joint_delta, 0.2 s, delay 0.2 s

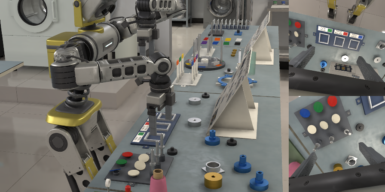R joints 101 71 -98 105 -81 90 -136, 412 -336 990, -2 9 -100, 17 98 8, 110. L joints 113 11 -77 109 -63 98 -78, 279 -22 1126, 0 0 -100, 0 100 0, 110. Torso joints 414. Base. Camera 768 -1701 1567, -27 91 -32, 96 28 -2

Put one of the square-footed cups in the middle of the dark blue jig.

R580459399472488484520500 B500500500
